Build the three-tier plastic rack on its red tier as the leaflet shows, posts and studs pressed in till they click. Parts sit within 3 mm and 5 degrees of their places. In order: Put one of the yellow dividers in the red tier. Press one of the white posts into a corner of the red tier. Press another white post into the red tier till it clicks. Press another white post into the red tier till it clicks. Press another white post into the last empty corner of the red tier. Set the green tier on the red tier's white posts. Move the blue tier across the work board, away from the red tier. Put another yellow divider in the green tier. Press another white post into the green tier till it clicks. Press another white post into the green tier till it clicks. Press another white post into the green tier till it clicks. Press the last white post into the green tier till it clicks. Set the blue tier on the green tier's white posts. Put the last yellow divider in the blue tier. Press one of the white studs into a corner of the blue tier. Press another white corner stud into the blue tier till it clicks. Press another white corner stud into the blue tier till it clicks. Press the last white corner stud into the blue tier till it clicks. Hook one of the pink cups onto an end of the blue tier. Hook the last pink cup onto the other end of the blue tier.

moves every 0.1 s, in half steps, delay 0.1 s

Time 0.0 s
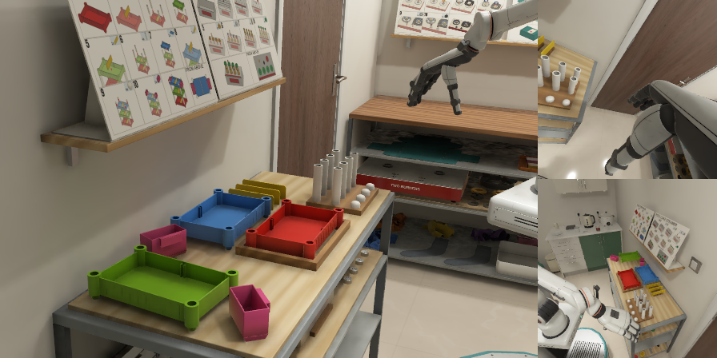C518 R636593737500600501431499572136t521485675i530648677m506649678r482650673l460647646e713502631

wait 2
Ri501500500m501500500r500485502l500497502
Ri503500500m502500500r501441491l502469509
Rm503500500r502416458l509424494
Ri503501500r503430424l511414454
Rr501468434l507445436
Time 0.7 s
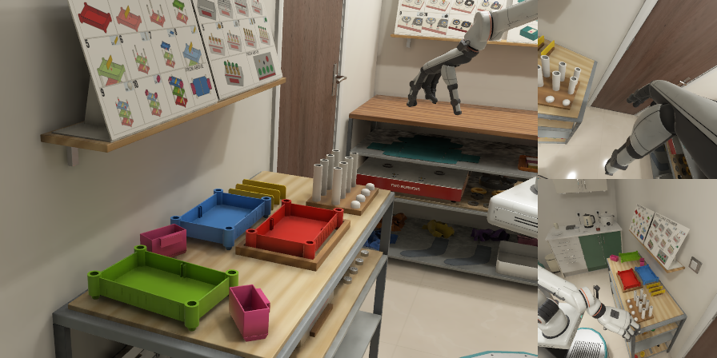C518 R636593737500600501431499572136t521485675i533648677m508649678r484573647l466588650e713502631

Rr501494466l501486451
R500500500r501500492l499502478
Rr501500497l500502493
Ri500501500l501500497 B500504500
Rl501500498 B501514500
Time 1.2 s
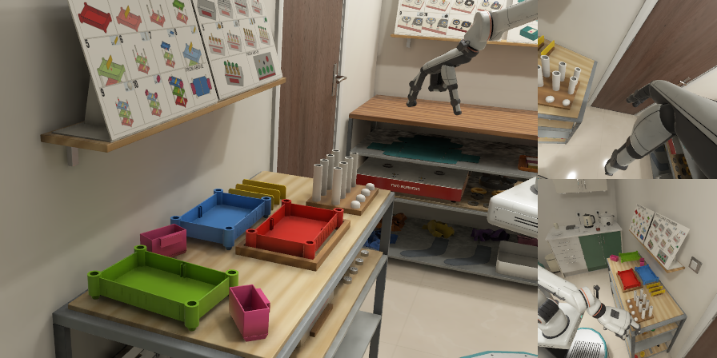C518 R636593737500600501431499572136t521484675i534648677m509649678r486557594l469556587e713502631

Rl501500498 B501527500
B501540500
B502550500
B503556501
B503561501
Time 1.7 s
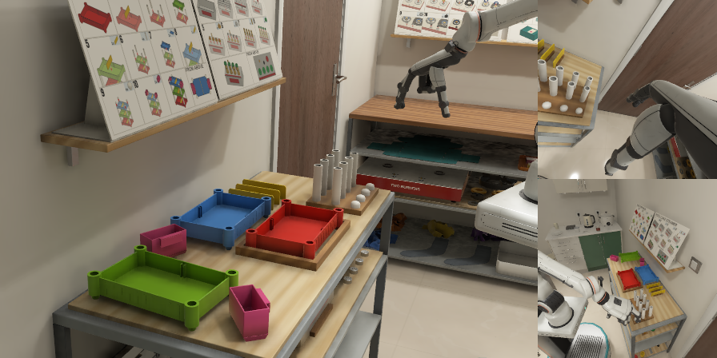C518 R622593724499600501431499572136t521484675i534649677m509649678r486557593l470556585e701501620

B502561500
B502557500
B502551500
B502544500
B501532500
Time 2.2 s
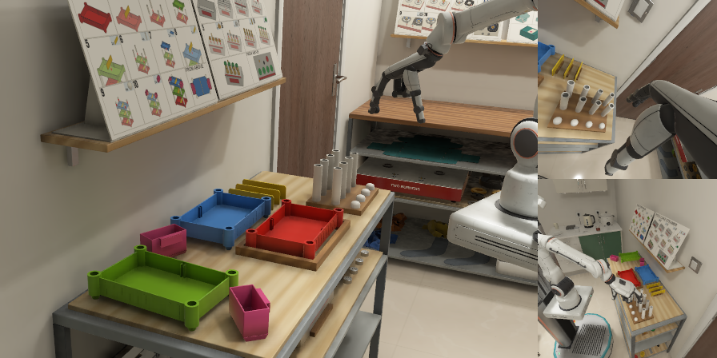C518 R598593703500600501431499572136t521484675i534649677m509649678r486557593l470556585e677502599

B501520501
hold
hold
hold
hold
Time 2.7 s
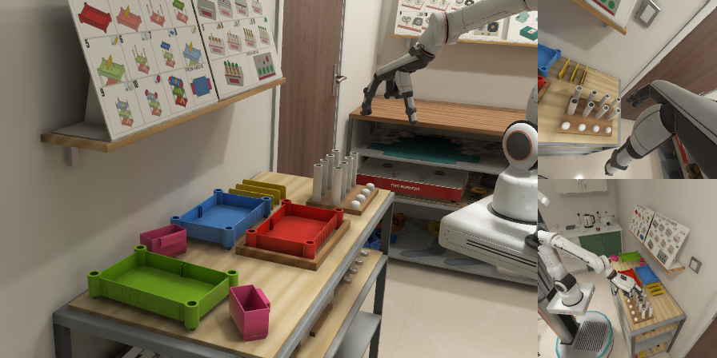C518 R593593699500600501430499572136t521484675i534649677m509649678r486557593l470556585e670502592

hold
hold
hold
R492488501500502500500t500504501i500493501m500496500
R478476503499506503500t500509501i500488501m500491500
R459460505499512503500t500511501i500486501m500488500
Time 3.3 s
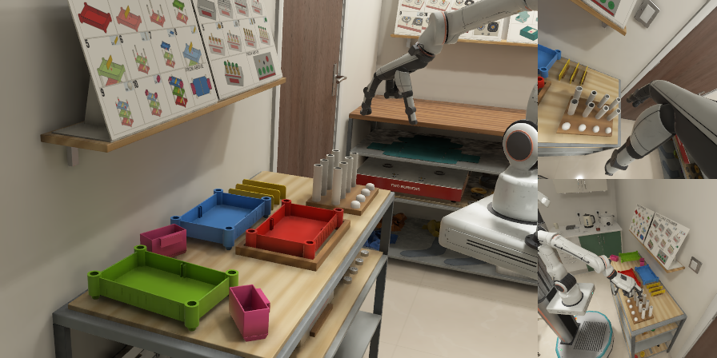C518 R592592699500600501431499572136t521485675i534647677m509648678r486557593l470556585e670501593

R443446506499518504500t500513500i500488500m500488500
R427438509500522506500t500512500i500489500m500488500
R418440507498524507500t500512500i500489500m500488500
R414446507499528509500t500514500i500489500m500488500
R411458505501528510500t500513500i500489500m500488500
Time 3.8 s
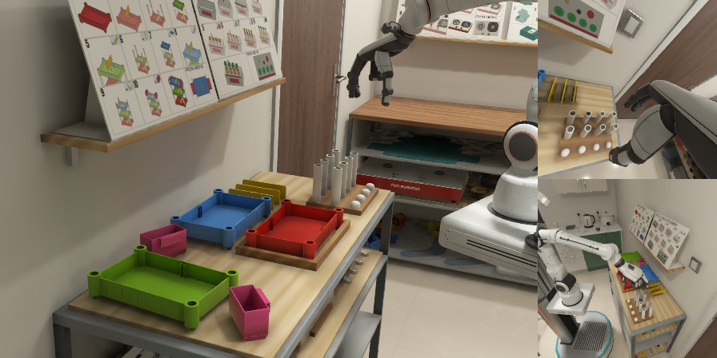C518 R575578701495600499445498583101t522504676i534626678m509629678r486557593l470556585e668501599

R409478504504530511500t500511500i500489500m500488500
R411500504504532511500t500510500i500488500m500488500
R420532501504530513500t500510500i500488500m500488500
R429560500507528515500t500509500i500487500m500488500
R440582496508526512500t500509500i500487500m500488500
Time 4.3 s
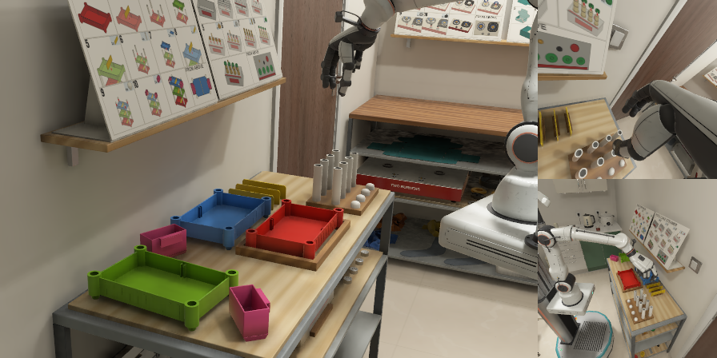C518 R550575703486599504472492596064t522523677i534607678m509610678r486557593l470556585e657500610

R452590494507522510500t500509500i500487500m500488500
R463594495507520510500t500510500i500487500m500488500
R467598496507520510500t500510500i500494500m500488500
R471602495507518508500t500510500i500495500m500495500
R473600494507518508500t500510500m500495500
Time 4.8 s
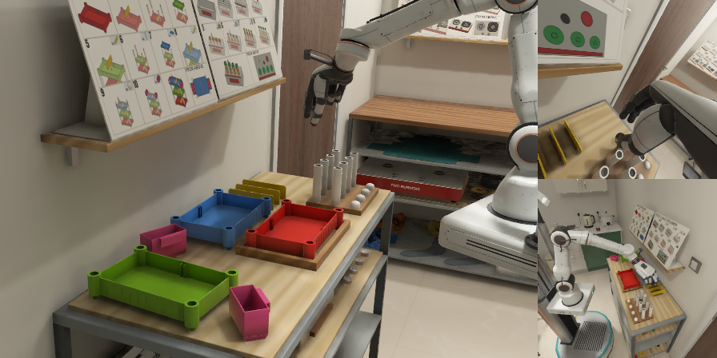C518 R536599702479597514494484599030t522537677i534588678m509590678r486557593l470556585e641503617

R473598496504518507500t500506498i499494498m500496498r500501499l500500499
R472598497504518507500t499500500i500499500m500498500r500501500l501500500
R465596497502520508500t500501500i500499500m500499500
R459590496501524508500t501512497i499496498m500495498r500500498l500500498
R448574500499528509500t500501500i500501500m501500500r500500501l500499500
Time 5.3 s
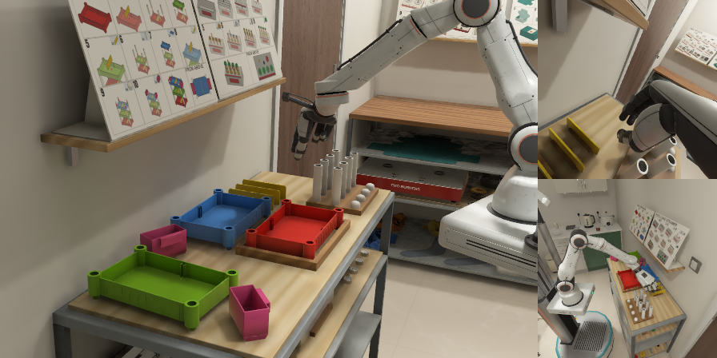C518 R526626702476595522512481597019t521545676i534585678m509585678r486557593l470556585e620513624

R438554503495528510500t500499501m500502501l500500501
R438524503492526509500t499495502l500500501
R447502506490522509500
R458492505492516509500
R472494505494510506500
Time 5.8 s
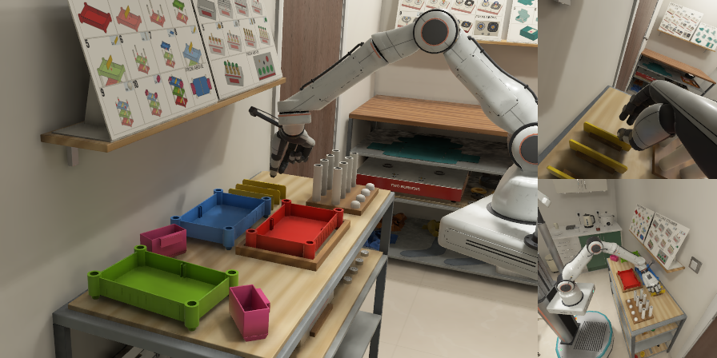C518 R510638703474594523538488592017t521547677i534585678m509586678r486557594l469555585e601528628

R486504502
R498512501
R502510499
hold
hold
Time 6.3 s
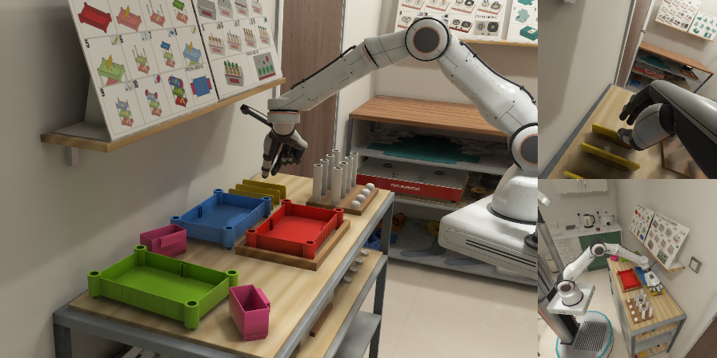C518 R505640704473594522542492590017t521547677i534585678m509586678r486557594l469555585e597532629

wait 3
R504496501
hold
R504496501
hold
hold
R494504496500502500500
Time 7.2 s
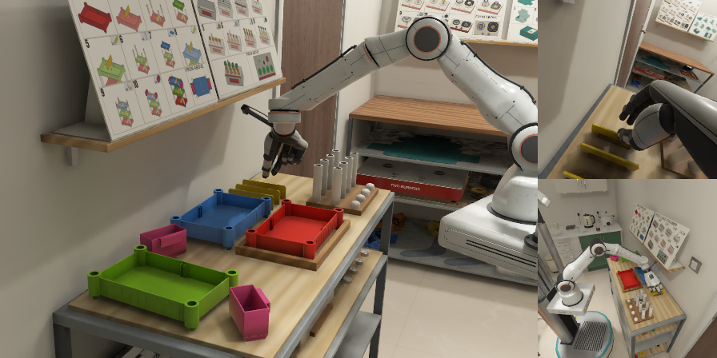C518 R506640704472594522542492590017t521547677i534585678m509586678r486557594l469555585e598532629

R484512490
R481526487
R484534490
R492532496499500503500
R499522498
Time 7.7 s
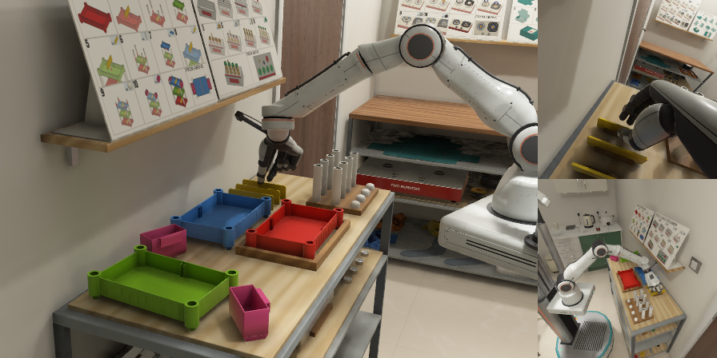C518 R502645702473594522543491590017t521547677i534585678m509586678r486557594l469555585e593537628

R504510499
hold
R503498501
hold
hold
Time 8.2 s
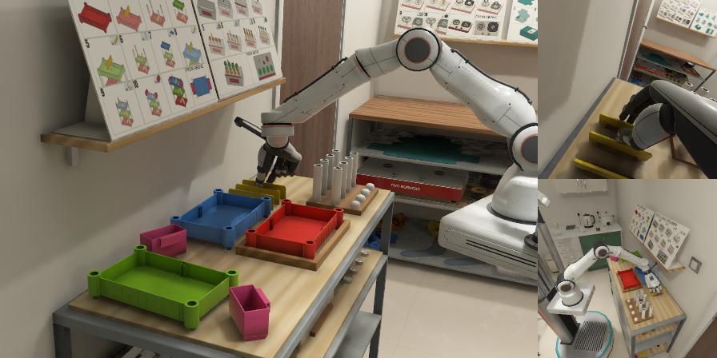C518 R501649701472594521543492590017t521547677i534585678m509586678r486557594l469555585e593538629

hold
Rt500503500i500497500m500497500
Rt500505500i500495500m500495500
Rt500505500i500494500m500494500
Rt500504500i500494500m500494500
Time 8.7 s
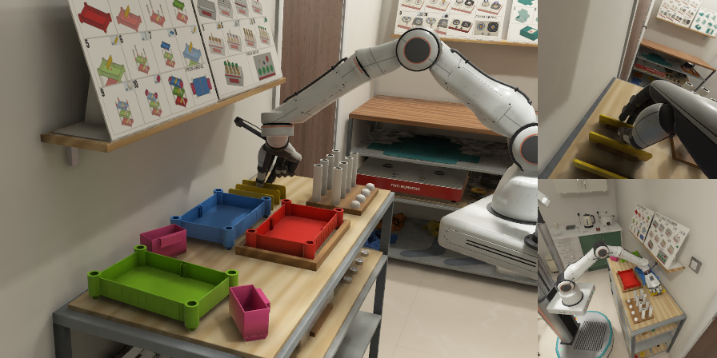C518 R501649701472594521543492590010t521551677i534582678m509582678r486557594l469555585e593538629

Rt500504500i500494500m500499500
Rt500504500i500498500m500500499
Rt500504500i500500499
Rt500504500
Rt500501499i499497499m500499499
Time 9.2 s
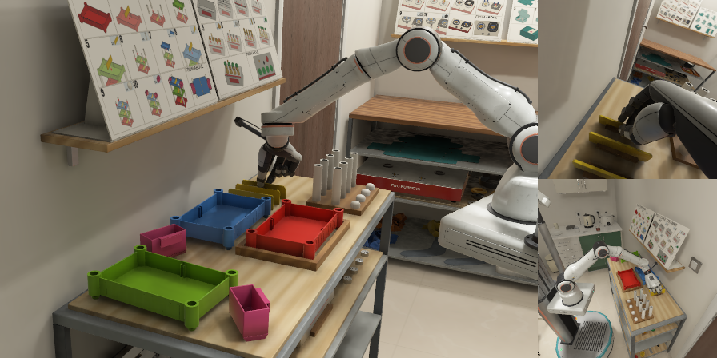C518 R501649702472594521543492590002t522556677i534579678m509581678r486557594l469555585e593538629

Rt500503499i499494499m500497499r500500498l501500499
Rt500507497i498492498m500495498r500500496l501501496
Rt501509497m500495498r500500496
R502494499r500500496l501501496
R502482499r500500496l501501496
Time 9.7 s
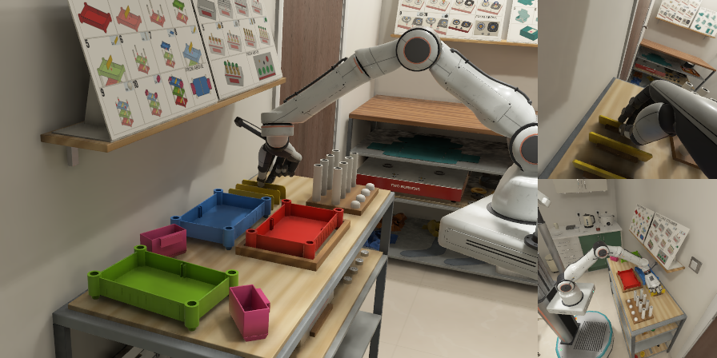C518 R501649702472594521543492590000t521557676i534577678m509580677r486557590l470556581e593538629

R503468497r500500496
R513458489502498499500r500501496l500501497
R525456481504496499500r500501496l500501497
R542452461506492500500
R556450440506490500500r499501496l500501497
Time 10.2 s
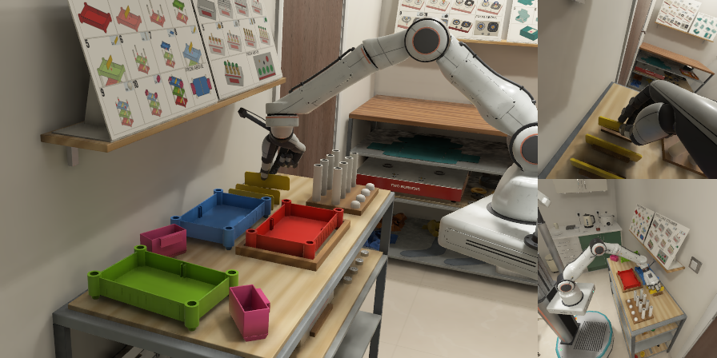C518 R504640698472593523541490591000t521557676i534577678m509579677r486558584l470558576e596532627

R555448423
R544450414502498499500
R531458406499500498500r500502498l500501499
R521466401497504499500
R516476394496506499500
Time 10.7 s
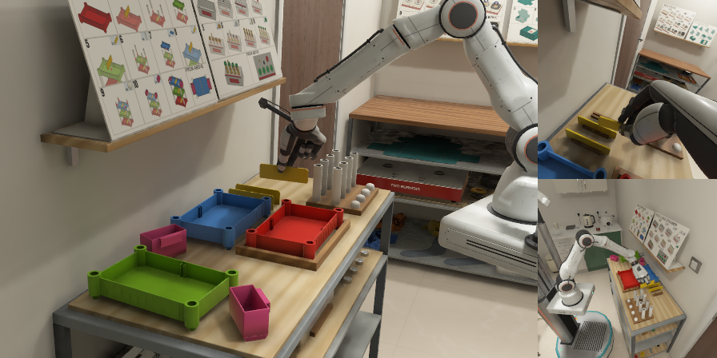C518 R515627675470592524538488592000t521557676i534577678m509579677r486560580l469560573e611517615

R514488395495504497500
R514496393495504497500
R512502393496504499500
R513508391496502499500
R514512393496502499500
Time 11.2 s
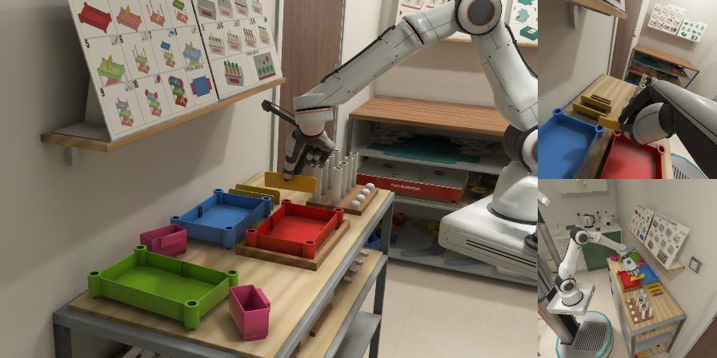C518 R518625646471593523541490591000t521557676i534577678m509579677r486560580l469560573e614514605

R513514397496502499500
R512518406496502499500
R510520425
R508520447
R505522471
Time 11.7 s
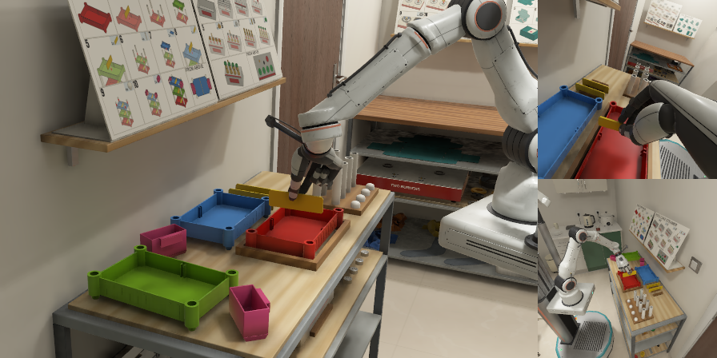C518 R521630622471593523543491590000t521557676i534577678m509579677r486560580l469560573e613516595

R503520489497500499500
R500512500
hold
hold
R502498499
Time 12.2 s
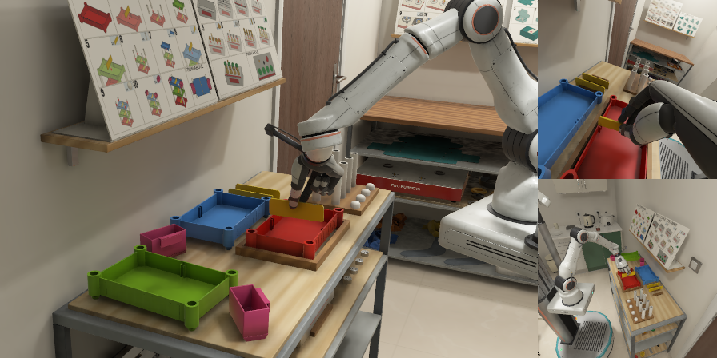C518 R521633619472594522543492590000t521557676i534577678m509579677r486560580l469560573e610518594

hold
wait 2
R505500503498502501500
R506502504495504504500
R506504504493506504500
R508504504493506504500
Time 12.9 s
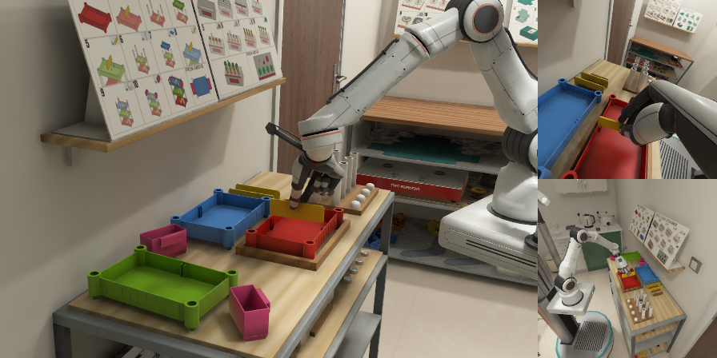C518 R521634619471594520545495589000t521557676i534577678m509579677r486560580l469560573e611517594

R506502504495504504500
R506500504497502503500
R505502503
R503504501
R500504500
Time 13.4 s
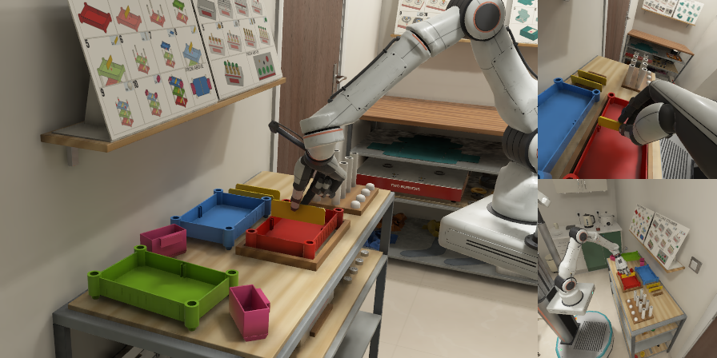C518 R522635620469593518547499588000t521557676i534577678m509579677r486560580l469560573e612516595

R500504500
R503502501
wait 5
R503498501
R503502501
R503506501
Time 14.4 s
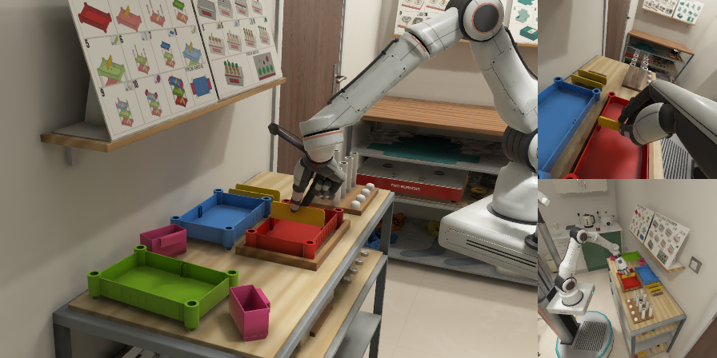C518 R522636620469593518547499588000t521557676i534577678m509579677r486560580l469560573e611517595

R503508501
R503506501
hold
hold
hold
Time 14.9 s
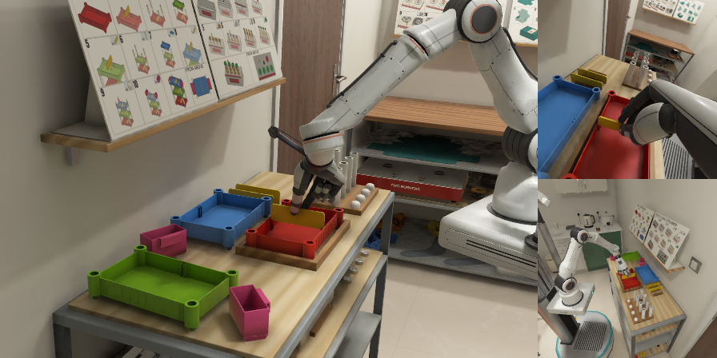C518 R522638620469593518547499588000t521557676i534577678m509579677r486560580l469560573e610517595

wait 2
R502506499
R502514499
R503520501
R503522501
R503522501
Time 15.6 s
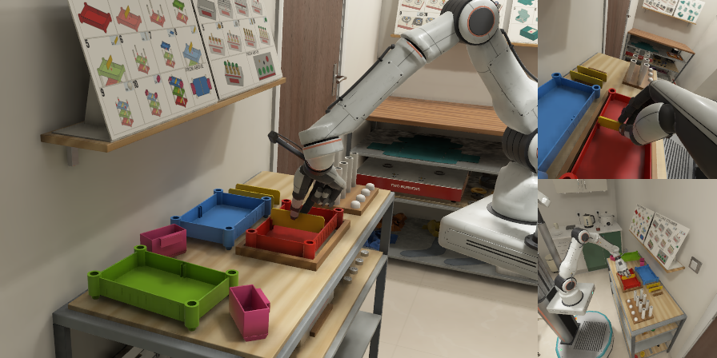C518 R522642620469593518547499588000t521557676i534577678m509579677r486560580l469560573e609518595

R503518501
R502508499
hold
hold
hold
